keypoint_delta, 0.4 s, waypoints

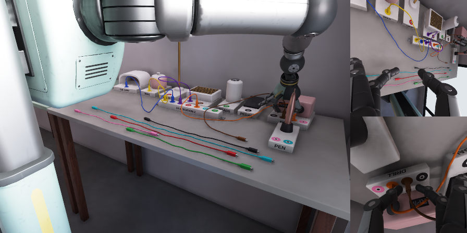R 450 344 861, 21 92 34, -67 -12 73, 27, tips 0 -22 144, 23 99 133, 0 23 146, -23 98 133. L -277 156 1055, 56 83 2, 74 -48 -47, 40, tips 0 30 145, 23 -100 132, 0 -28 147, -23 -102 129. Base. Camera 1180, 0 39 92, 100 1 0

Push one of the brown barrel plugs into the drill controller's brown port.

R501500499513503486488498514t500487501i500504497m500506500r500505496 L500500500503498498497503502t500501500i500496496m500501500r500500500 B500500500
